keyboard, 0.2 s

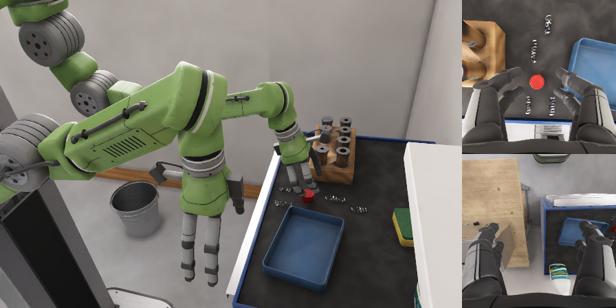R -66 454 402, 0 100 0, 29 0 96, 126, tips 18 -74 147, 18 74 147, -18 74 147, -18 -74 147. L 149 628 727, 35 93 -10, -27 0 -96, 53, tips 18 35 147, 18 -35 146, -18 -35 146, -18 35 146. Camera 695, -5 58 81, 100 9 0

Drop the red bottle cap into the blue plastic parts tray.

L> d6 f24 w1 x8 thumb 0 -6 0 index 0 6 0 middle 0 6 0 ring 0 -6 0
